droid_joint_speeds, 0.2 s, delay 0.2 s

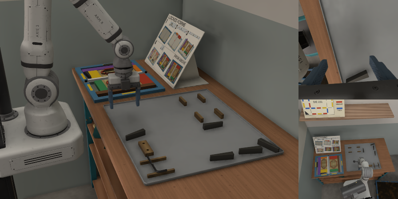R joints 10 1 143 1 36 -91, 345 -46 96, 0 1 -100, 99 -17 -1, 88. Torso joints 447. Base. Camera -35 -1199 692, 35 83 -43, 92 -39 -1

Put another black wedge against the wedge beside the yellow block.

[0.58, 0.23, -0.17, 0.05, -0.08, -1.15, 0.20, 0.000, 0.000, 0.000, 0.00]
